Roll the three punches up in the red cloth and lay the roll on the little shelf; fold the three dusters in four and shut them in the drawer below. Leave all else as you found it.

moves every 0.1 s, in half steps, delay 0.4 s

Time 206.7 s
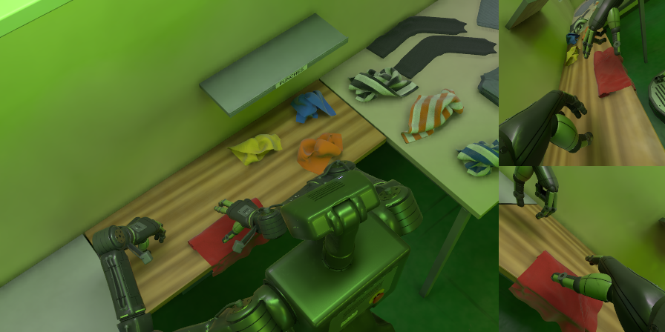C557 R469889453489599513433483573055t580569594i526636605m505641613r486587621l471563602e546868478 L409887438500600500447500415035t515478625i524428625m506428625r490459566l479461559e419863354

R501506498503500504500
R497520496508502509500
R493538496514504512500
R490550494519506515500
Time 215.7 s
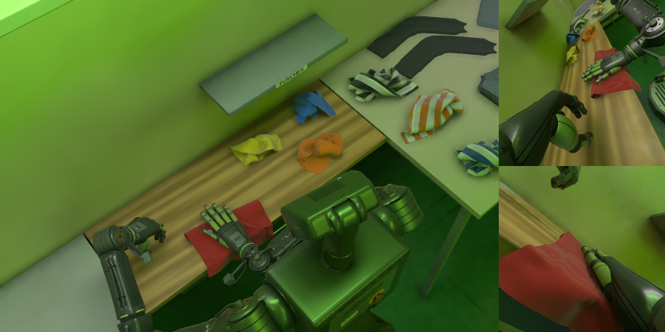C557 R453922463466583544449444565029t556604574i527643597m505653602r482644598l460623585e544877467 L409887438500600500447500415035t515478625i524428625m506428625r490459566l479461559e419863354

R496500507t501499501
R500498504t500500501
hold
Rt499500500
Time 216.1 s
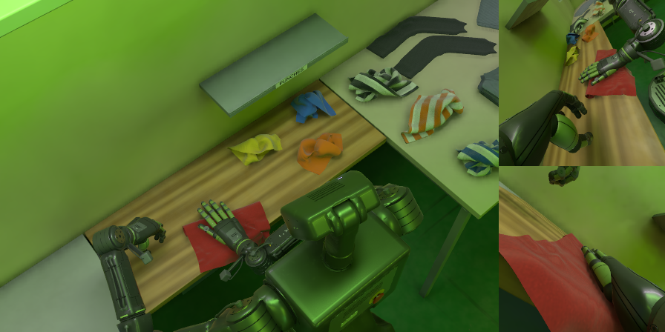C557 R451922466466583544449444565029t556604574i527643597m505653602r482644598l460623585e543876467 L409887438500600500447500415035t515478625i524428625m506428625r490459566l479461559e419863354

R502500501t500499500
Rt499500500
Rt499500501
hold
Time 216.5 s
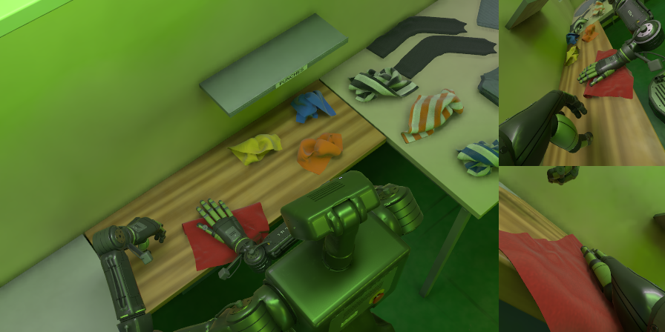C557 R451922467466583544449444566030t556604574i527643597m505653602r482644598l460623585e543876467 L409887438500600500447500415035t515478625i524428625m506428625r490459566l479461559e419863354

hold
hold
hold
R508476498497500498500
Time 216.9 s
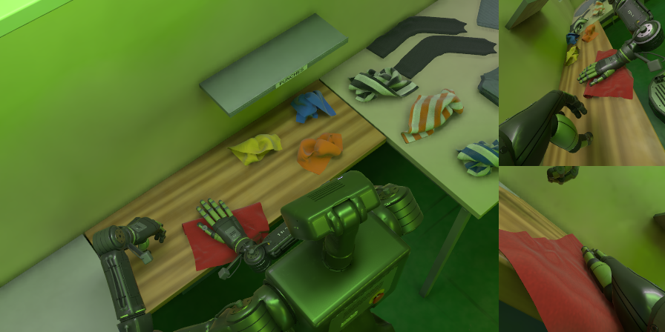C557 R451922467466583544449444566029t556604574i527643597m505653602r482644598l460623585e543876467 L409887438500600500447500415035t515478625i524428625m506428625r490459566l479461559e419863354

R513452493494500494500
R520436493492500493500e508480527
R528432495489498491500t501500499e511476534
R541436500484496488500e524474539
R553444507483494486500e536472541
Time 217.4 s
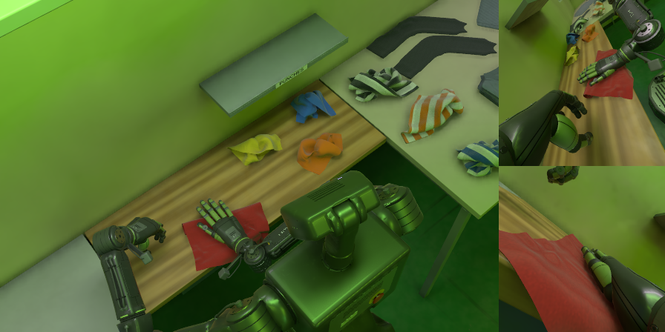C557 R451919466467584543448446566029t555604575i527643597m505653602r482644598l460623585e544875469 L409887438500600500447500415035t515478625i524428625m506428625r490459566l479461559e419863354

R565452518484494484500e551470545
R574456523482494483500e561468546
R579460526481494485500e569464544
R580462529481494485500e573458541
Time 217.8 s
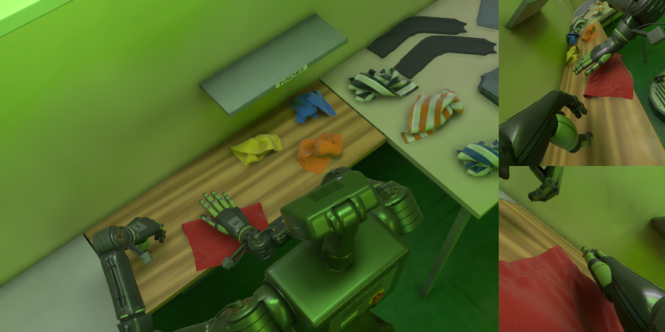C557 R458906465473590534443457570029t556604574i527643597m505653602r482644598l460623585e550870477 L409887438500600500447500415035t515478625i524428625m506428625r490459566l479461559e419863354

R577464530482492483500
R574464528482490483500
R566468526484490484500
R556472522486490485500
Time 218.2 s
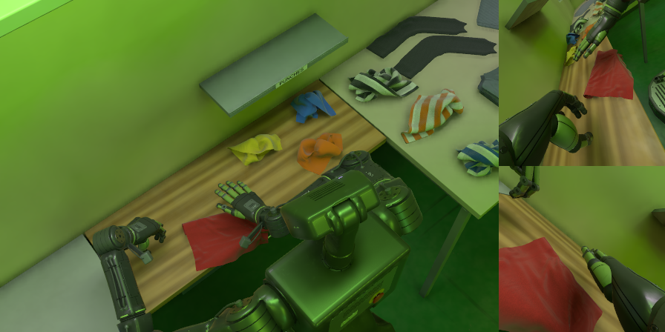C557 R475898470482596520436473572029t556604574i527643597m505653602r482644598l460623585e564862487 L409887438500600500447500415035t515478625i524428625m506428625r490459566l479461559e419863354

R543480517488492489500
R532486513493496492500
R519492506496498495500
hold
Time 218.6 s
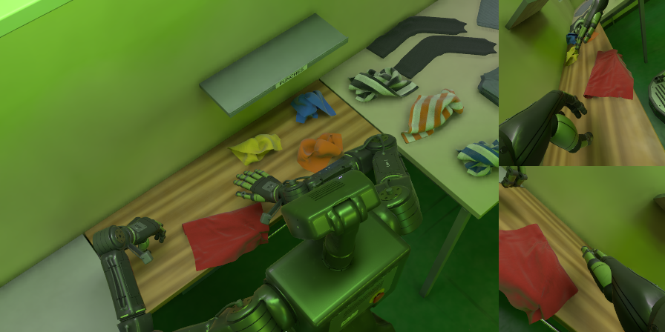C557 R490891475493599507429490569029t556604574i527643597m505653602r482644598l460623585e579852492 L409887438500600500447500415035t515478625i524428625m506428625r490459566l479461559e419863354

hold
hold
hold
hold
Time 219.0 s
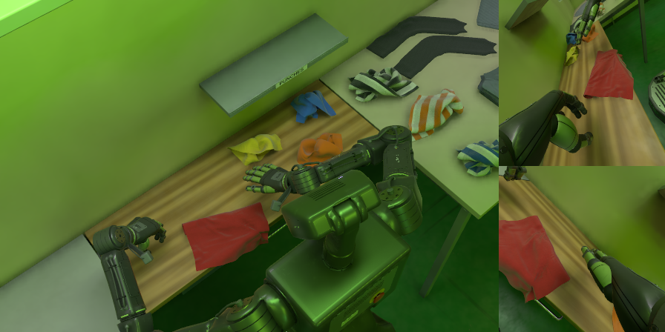C557 R496888477498600502426497567029t556604574i527643597m505653602r482644598l460623585e584849493 L409887438500600500447500415035t515478625i524428625m506428625r490459566l479461559e419863354

Rt510492504i499496505m500498502r500499501
Rt522468521i499487513m501488511r501480515l501492508
Rt514438538i498473522m501471519r504428519l506461519
Rt479415545i498473519m502465518r507403485l515426503
Rt441415529m501468511r506426454l517429468
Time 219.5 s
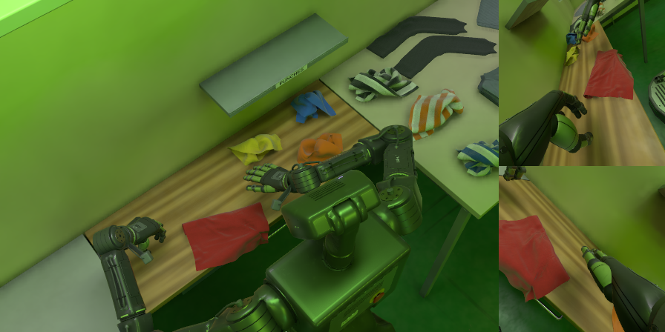C557 R496888477498600502426497567030t558602575i527642598m505653603r482644598l460623585e584849493 L409887438500600500447500415035t515478625i524428625m506428625r490459566l479461559e419863354

Rt450447512i499487506m500481504r504470452l505459458
Rt468473498r501495476l506491471
Rt489490497r500500493l504500493
Rt494495498r500500498l502501497
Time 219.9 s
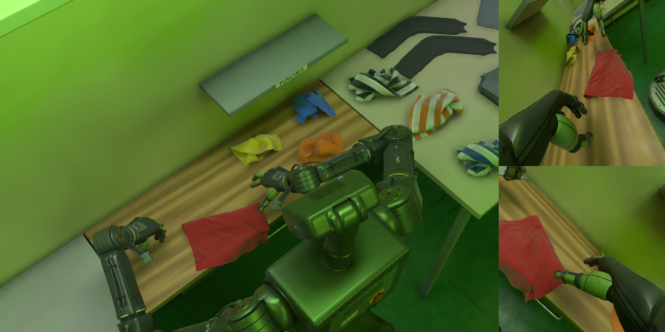C557 R495888477498600502426497567084t549515625i524613621m506615624r489545590l472548589e584849493 L409887438500600500447500415035t515478625i524428625m506428625r490459566l479461559e419863354

hold
hold
hold
hold
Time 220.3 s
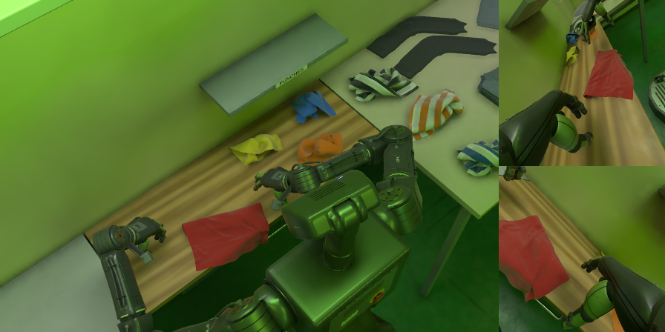C557 R495888477498600502426497567096t517489623i524606624m506607625r490541566l479538561e584849493 L409887438500600500447500415035t515478625i524428625m506428625r490459566l479461559e419863354

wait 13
R498500499500502500500t500515501i500487501m500490500 L507500504502496501500t500501500
R495502497502504501500t500518501i500484501m500487500 L511502509502492501500
R492504498502508501500t500515501i500487500m500487500 L516506512500486500500
R490506497502510501500t500514500i500488500m500487500e477506501 L519506515501484498500
R489506496500510500500t499514500i500487500m500488500 L519508515503482499500
R488506498500510500500t500513500i500487500m500488500 L519508515503482499500
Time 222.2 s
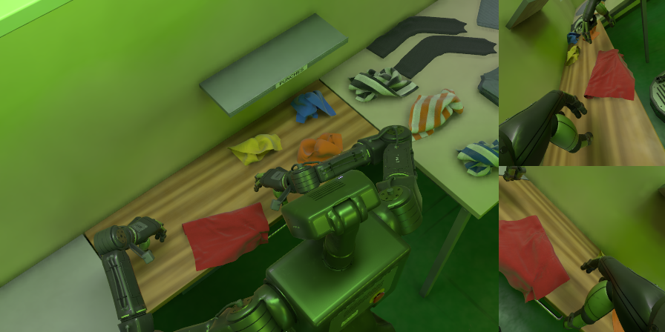C557 R495889477498600502427497568081t515500624i524594625m506598625r490541566l479539560e583850493 L410888439500600500449500414036t515479625i524428625m506428625r490459566l479461559e420864354

R489506499502510501500t500509500i500490500m501488500 L521508516502482501500
R490506497502510501500t500502500i500495500m501490500 L521508516502482501500
R488504498502510501500t500501500i500497500m500495500 L521508516503482499500
R488506498500510500500m499500500 L519506515503482499500
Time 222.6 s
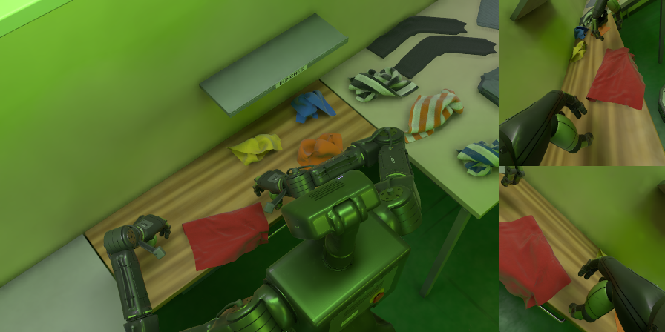C557 R492890477498600503432496574049t515517624i524578625m506582625r490541566l479539560e578851493 L413890442501600501461502408036t515479625i524428625m506428625r490459566l479461559e422866354

R489506496500510500500t500508499i499495499m500498499r500500498l500500498 L520508518502482501500
R490506497502510501500t500502500i500499500m500498500r500499500l500499500 L520508518502482501500
R489506499502510501500t500507499i500496500m500495500r500500498l500500499 L521506516503484499500
R489506499502510501500t500497501i500502501m500500501r500500501l500500501 L519506515503484499500
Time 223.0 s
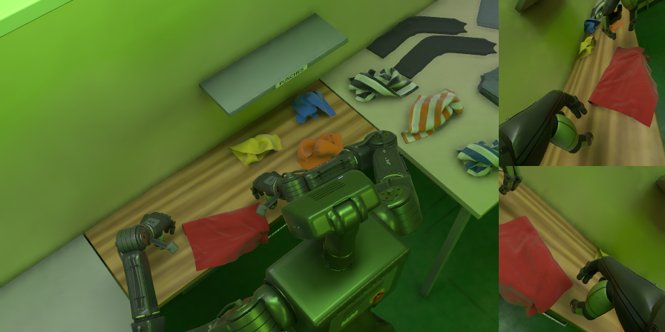C557 R489892476498600504438496578038t515520624i524573625m506574625r490541566l479539560e573854492 L417892446501600503473503404036t515479625i524428625m506428625r490459566l479461559e424869354

R488504498502510501500i500502500 L521508516502482501500
R489504496500510500500 L521508516500482500500
R490506497500510500500 L521508516501482498500
R489506499502510501500 L519508515503482499500
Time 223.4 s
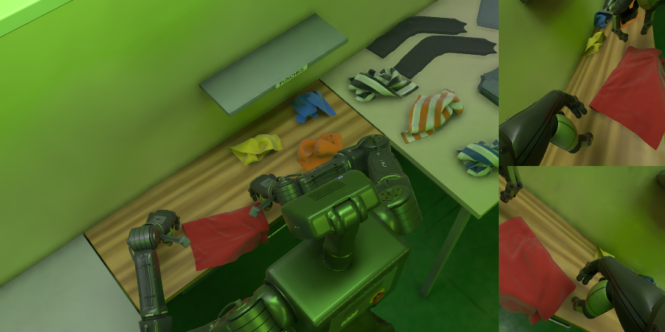C557 R487894476498600505444495583030t515525624i524570625m506570625r490540565l478539559e568857490 L421894450500600504486504401036t515479625i524428625m506428625r490459566l479461559e427873355

R488506498502510501500 L519508515502482501500
R489506496500508500500 L519506515502484501500
R490506497500508500500 L519504515502484501500
R492504498502508501500 L515504513502486501500
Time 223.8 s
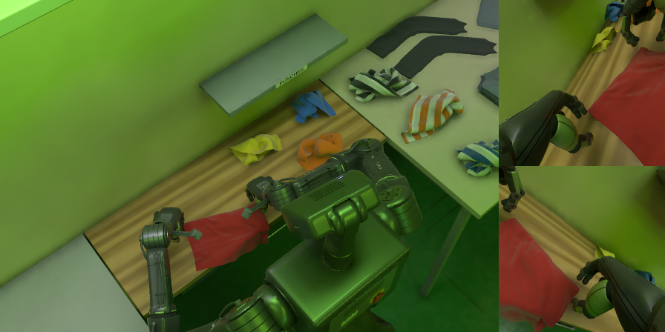C557 R484895476498600505451494587035t515522625i524572625m506572625r490540566l478539560e564859489 L425896454500600505500505400036t515479625i524428625m506428625r490459566l479461559e431876357

R494502499502506501500 L513504510502490501500
R497502498500504500500 L510502506500492500500
hold
R501498498
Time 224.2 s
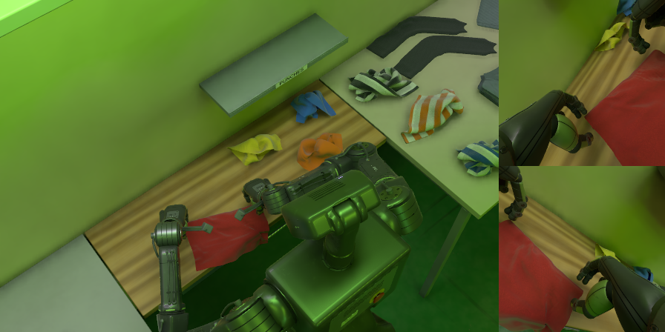C557 R481897476498600506456494590035t515522625i524572625m506572625r490540566l478539560e560861487 L428898457499600507511507401036t515479625i524428625m506428625r490459566l479461559e434879360

hold
hold
hold
hold
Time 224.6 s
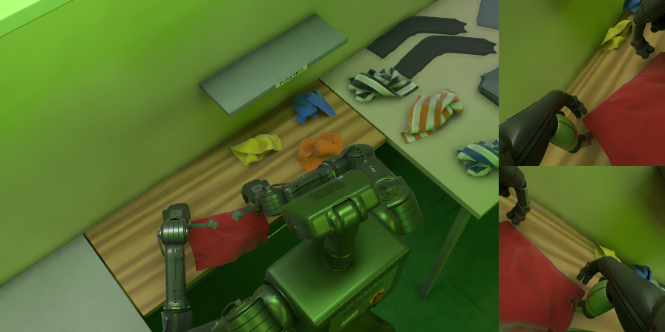C557 R481897475498600506458494590035t515522625i524572625m506572625r490540566l478539560e559861487 L430898458499600506515507401036t515479625i524428625m506428625r490459566l479461559e436880361

hold
R501496498
hold
R501498498
hold
L503500499
R505502496500494500500 L506504501500496500500
R509508492500488500500 L511508501500492500500
R512514491502482501500 L513512501502488501500
R511516492501480503500 L512516500502486501500
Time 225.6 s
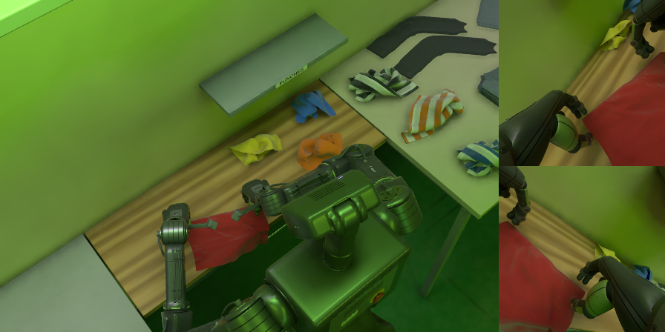C557 R480897475498600506458494590035t515522625i524572625m506572625r490540566l478539560e559861487 L430898458499600506515507401036t515479625i524428625m506428625r490459566l479461559e436880361

R507518495499486502500e522494506 L507520499500490500500
R504520497500492500500 L503520499500494500500
R500518500 L501520498
R501518498 L501518498
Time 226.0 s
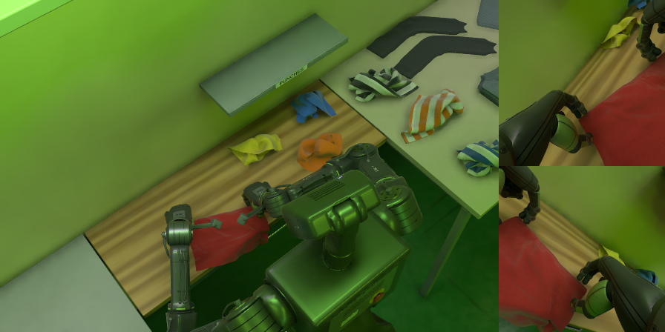C557 R482900474497600506447493585035t515522625i524572625m506572625r490540566l478539560e564861487 L432901458498600507523507403036t515479625i524428625m506428625r490459566l479461559e439882361

R501514498 L501512498
R501510498 L503508499
L503506499
hold
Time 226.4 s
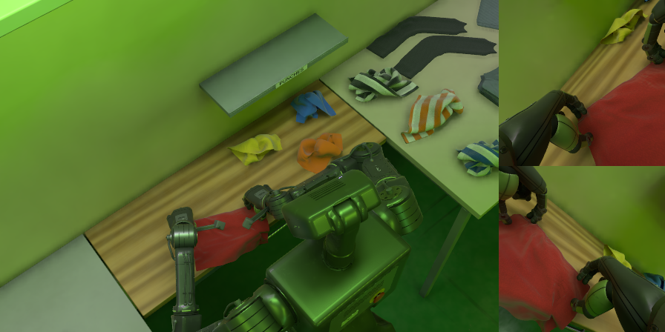C557 R482904474497600506444493583036t515522625i524572625m506572625r490540566l478539560e565861487 L432906458498600507525507404036t515479625i524428625m506428625r490459566l479461559e441883360

Rt500499500 L501506498
hold
Rt500506500i500496500m500495500 Lt501495500i500505500m500504500
hold
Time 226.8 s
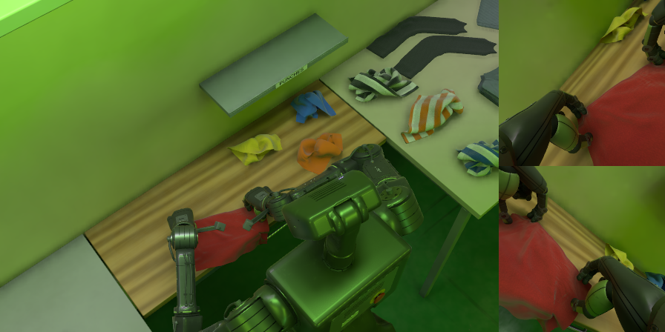C557 R482905474496600506444493583035t515522625i524572625m506572625r490540566l478539560e565862487 L432906459498600507525508404036t514479624i524428625m506428625r490459566l479461559e441883360

Ri500496500m500495500 Lt500495500i500505500m500504500
Rt500506500i500496500m500495500 Lt500494500i500505500m500504500
Rt500505500i500496500m500495500 Li500505500m500504501
Rt500505500i500496500m500494500 Lt501494500i500505500m500504501
Rt500506500i500496500m500494500 Lt501493500i500506500m500505500
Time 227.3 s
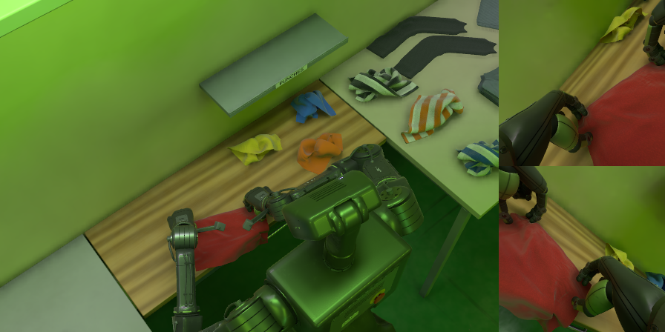C557 R482906473496600506444493583026t515526625i524568625m506567625r490540566l478539560e565862487 L432906458498600507525507403030t515477625i524433625m506432625r490459566l479461559e441883360

Rt501506500i500496500m500494500 Lt501493500i500506500m500506500
Rt501506499i500496500m500494499 Lt500492499i500506499m500506499
Rt500506499i500495500m500494499 Lt500491499i500507500m500505500
Rt500505500i500495500m500495500 Lt500492499i500506500m500505500
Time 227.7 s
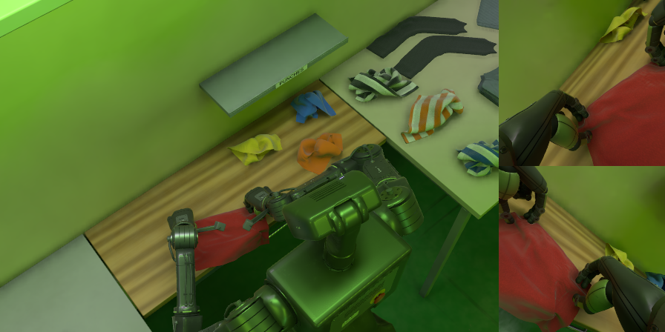C557 R482906473496600506444493583015t514532625i524563625m506560626r490540566l478539560e565862487 L432906458498600507525507403021t515474625i524438626m506437626r490459566l479461559e441883360

Ri500495500m500496500 Lt500493499i500506499m500505500
Rt500504500i500495500m500495500 Lt500494500i500508499m500505500
Rt500506500i500495500m500494500 Lt500494500m500505500
Rt500507499i500494499 Lt500493500i499506499m500505500
